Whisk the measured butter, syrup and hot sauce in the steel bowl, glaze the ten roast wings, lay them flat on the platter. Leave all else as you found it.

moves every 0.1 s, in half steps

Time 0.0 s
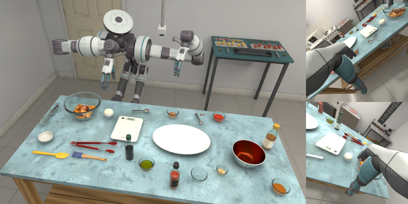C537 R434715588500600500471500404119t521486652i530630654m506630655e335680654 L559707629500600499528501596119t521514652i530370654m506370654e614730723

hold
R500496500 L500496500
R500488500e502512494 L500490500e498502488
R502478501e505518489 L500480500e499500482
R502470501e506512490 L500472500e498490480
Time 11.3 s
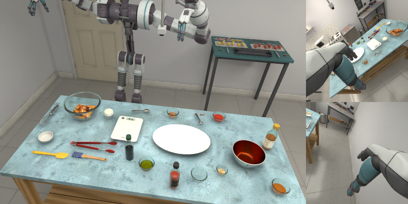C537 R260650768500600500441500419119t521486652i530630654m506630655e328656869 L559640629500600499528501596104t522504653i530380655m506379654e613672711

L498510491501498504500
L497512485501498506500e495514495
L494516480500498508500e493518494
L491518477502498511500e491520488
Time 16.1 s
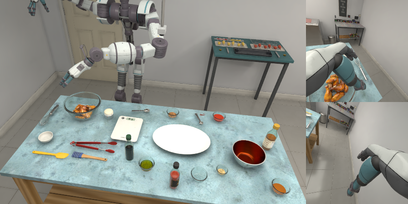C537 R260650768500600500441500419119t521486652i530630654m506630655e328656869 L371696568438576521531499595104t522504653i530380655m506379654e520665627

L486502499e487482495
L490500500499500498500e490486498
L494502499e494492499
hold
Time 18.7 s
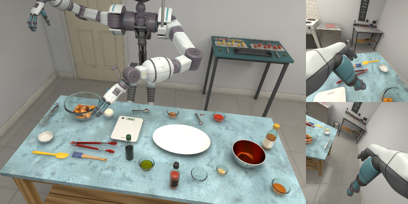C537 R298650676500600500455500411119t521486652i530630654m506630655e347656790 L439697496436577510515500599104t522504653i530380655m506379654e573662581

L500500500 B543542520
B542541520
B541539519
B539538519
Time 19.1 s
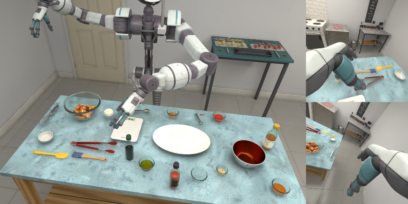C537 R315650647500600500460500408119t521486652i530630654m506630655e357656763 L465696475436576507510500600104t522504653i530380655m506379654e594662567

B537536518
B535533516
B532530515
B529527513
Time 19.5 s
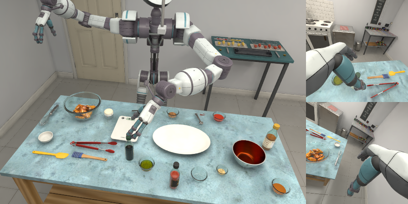C537 R329650624500600500464500407119t521486652i530630654m506630655e366656742 L487697459436576504505499600104t522504653i530380655m506379654e612662556

L496498503498500499500 B525524512
B521520510
B517516508
B513513506
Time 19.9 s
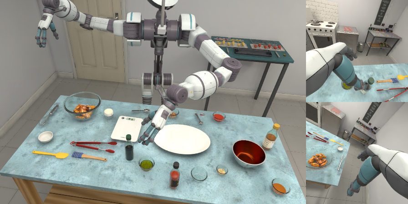C537 R338650611500600500467500406119t521486652i530630654m506630655e372656728 L500697450436577502503500600104t522504653i530380655m506379654e624662550

B509509504
B505505503
hold
hold
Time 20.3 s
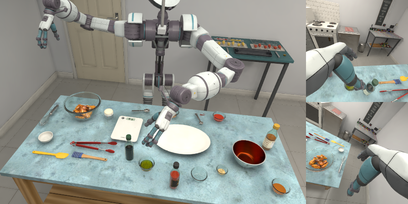C537 R340650608500600500467500405119t521486652i530630654m506630655e374656724 L503697448436577501502500600104t522504653i530380655m506379654e627662549

L496504502
L499526502
L500556500
L500588500
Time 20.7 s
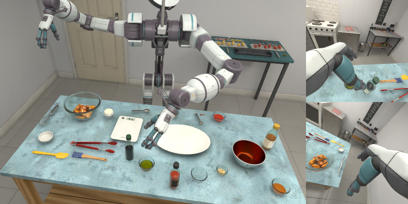C537 R340650608500600500467500405119t521486652i530630654m506630655e374656724 L503704449436577501502500600104t522504653i530380655m506379654e627665549

L497602501e491548507
L495606504e489548507
L494596503e489546507
L495580504e489540507
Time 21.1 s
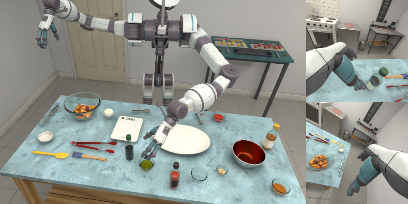C537 R340650608500600500467500405119t521486652i530630654m506630655e374656724 L502724449436577501502500600104t522504653i530380655m506379654e625675551

L496562502
L500530500
hold
hold
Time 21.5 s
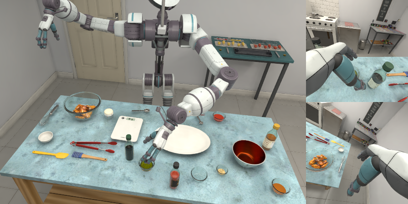C537 R340650608500600500467500405119t521486652i530630654m506630655e374656724 L502730449436577501502500600104t522504653i530380655m506379654e624679551

L500500500500502500500
hold
hold
hold
L501524491
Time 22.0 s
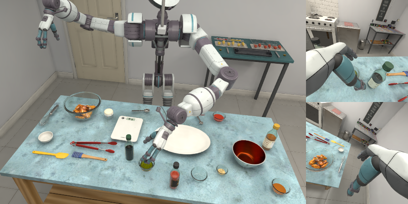C537 R340650608500600500467500405119t521486652i530630654m506630655e374656724 L502730449436577502503500600104t522504653i530380655m506379654e624679551

L500546481
L500564481
L498558483e478522498
L500554488e484520500
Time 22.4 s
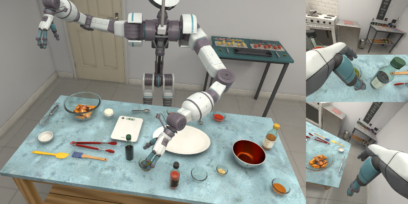C537 R340650608500600500467500405119t521486652i530630654m506630655e374656724 L502741446436577502503500600104t522504653i530380655m506379654e619683551

L500552496e485522503
L500550500e488526505
L500542500e490520506
L500528500
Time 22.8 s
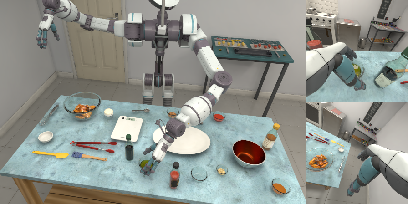C537 R340650608500600500467500405119t521486652i530630654m506630655e374656724 L502750445436577502503500600104t522504653i530380655m506379654e617688551

L500512500
hold
hold
hold
hold
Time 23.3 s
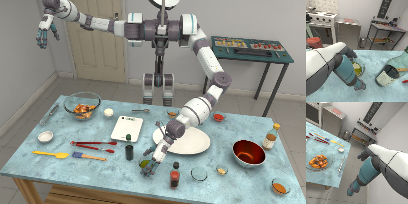C537 R340650608500600500467500405119t521486652i530630654m506630655e374656724 L502752445436577502503500600104t522504653i530380655m506379654e616688552

hold
L501500498
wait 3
Lt500495500i500502499m500504500
Lt500491500i500505499m500507500
Lt500489500i500508500m500510500
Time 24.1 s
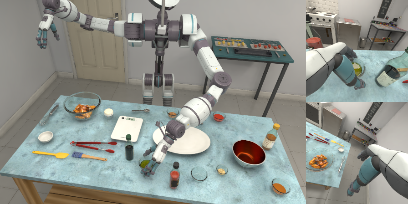C537 R340650608500600500467500405119t521486652i530630654m506630655e374656724 L502752445436577502503500600093t522498653i530384654m506385654e616688552

Lt500489500i500509500m500511500
Lt499489500i500510500m500511500
Lt499489500i500511500m500511500
Lt500490500i500511500m500499500
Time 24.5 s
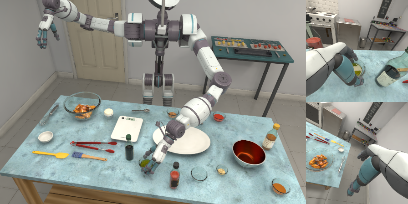C537 R340650608500600500467500405119t521486652i530630654m506630655e374656724 L502752445436577502503500600071t521487653i530396655m506396655e616688552

Lt500498500i500501500m500501500
Lt501491500i500503500m500503499
Lt501485499i500508500m500506499
L500492500t501483499i500511500
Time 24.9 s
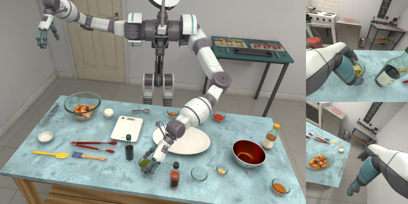C537 R340650608500600500467500405119t521486652i530630654m506630655e374656724 L502752445436577502503500600069t522485653i530396655m506395654e616688552

L500474500t501482498i500513499m500508499
L500452500
L500436500
L502432501e516466493
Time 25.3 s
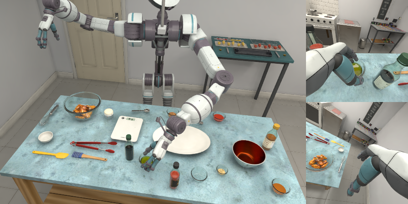C537 R340650608500600500467500405119t521486652i530630654m506630655e374656724 L502742445436577502503500600068t521485653i530398654m506396654e618685551

L500434500e514464492
L500452500e510472494
L500478500
hold
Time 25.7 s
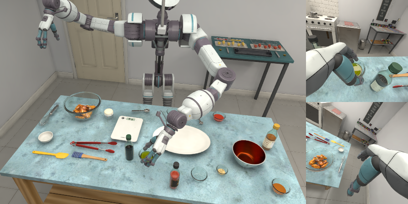C537 R340650608500600500467500405119t521486652i530630654m506630655e374656724 L502734445436577502503500600068t521485653i530398654m506396654e620680550

hold
L500498500
L504494500
L522474502
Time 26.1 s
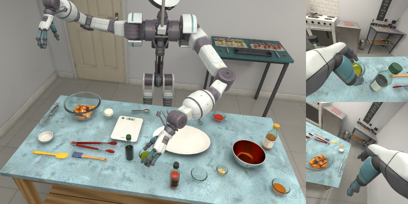C537 R340650608500600500467500405119t521486652i530630654m506630655e374656724 L503734445436577502503500600068t521485653i530398654m506396654e620680550

L546452504
L566428506
L576422510e565454520
L578418509e567450521
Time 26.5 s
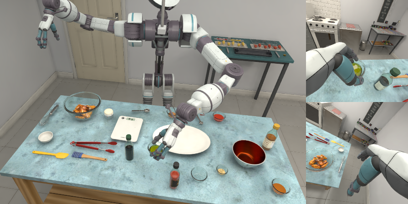C537 R340650608500600500467500405119t521486652i530630654m506630655e374656724 L516720446436577501502500600068t521485653i530398654m506396654e631674553

L581420508e565454524
L584428508e564462529
L591430507e564464533
L597440509e564468538
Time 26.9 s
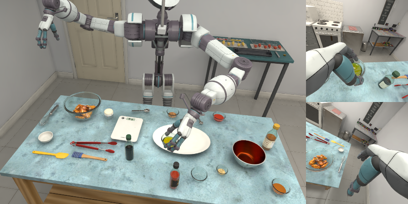C537 R340651608500600500467500405119t521486652i530630654m506630655e374656724 L533706448436577501503500600068t521485653i530398654m506396654e644665559

L601450511e562474541
L605458511e560480544
L608466510e558486548
L610480511e555492549
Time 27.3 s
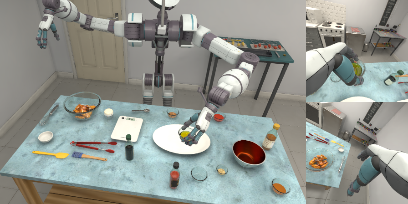C537 R340650608500600500467500405119t521486652i530630654m506630655e374656724 L554698450436577501503501600068t521485653i530398654m506396654e657661568

L611490512e552496549
L612496510e549500550
L613500509e545502550
L612508510e541506549
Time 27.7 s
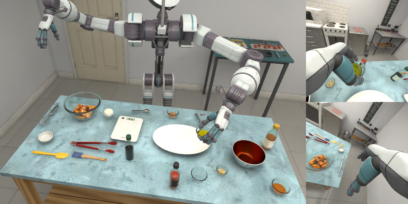C537 R340650608500600500467500405119t521486652i530630654m506630655e374656724 L577697453436577502503500600068t521485653i530398654m506396654e667661578

L611510512e537506547
L611516512e534508545
L610520511e530510543
L610528511e525512540
